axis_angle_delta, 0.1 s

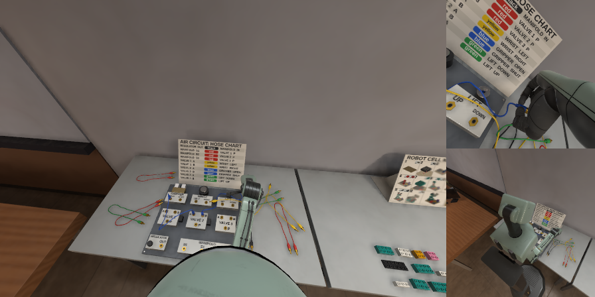R 578 -97 105, 2 -9 -100, 100 -4 3, 0, tips 22 42 129, 25 67 132, 8 54 75, -13 52 67. Base. Head 3 44. Camera 112 4 889, 72 4 -70, 5 -100 0

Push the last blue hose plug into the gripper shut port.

position: 0.5 -6.0 -1.3; rotation: -1.00 -0.05 0.00 8.8; gripper: 0.0; thumb: 0.3 1.9 -1.2; index: 0.3 -1.9 -1.3; middle: 0.0 0.0 0.0; ring: 0.0 0.0 0.0
